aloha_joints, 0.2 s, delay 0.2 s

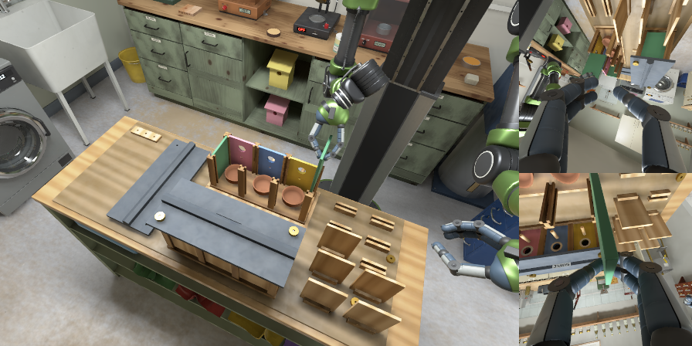R joints -31 -3 137 -46 -104 -80, 483 -88 328, 60 23 -77, -24 97 10, 3, tips 0 -10 145, 12 10 147, -12 10 146. L joints 20 41 82 54 -103 -161, 635 235 423, -30 -76 -58, 95 -18 -25, 21, tips 0 20 146, 12 -18 146, -12 -19 146. Torso joints 792. Base. Camera 1060 54 936, -53 -33 -78, -56 82 4
[0.342, 0.722, 1.427, 0.936, -1.793, -2.815, 0.17, 0.000, 0.020, 0.146, 0.012, -0.018, 0.146, -0.012, -0.019, 0.146, -0.542, -0.059, 2.392, -0.805, -1.808, -1.393, 0.02, 0.000, -0.010, 0.145, 0.012, 0.010, 0.147, -0.012, 0.010, 0.146, 0.792, 0.000, 0.000, 0.000]

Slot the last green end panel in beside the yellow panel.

[0.342, 0.722, 1.427, 0.936, -1.792, -2.815, 0.17, 0.000, 0.020, 0.146, 0.012, -0.019, 0.146, -0.012, -0.019, 0.147, -0.539, -0.076, 2.379, -0.791, -1.788, -1.368, 0.00, 0.000, 0.002, 0.140, 0.012, -0.003, 0.142, -0.012, 0.000, 0.142, 0.792, 0.000, 0.000, 0.000]
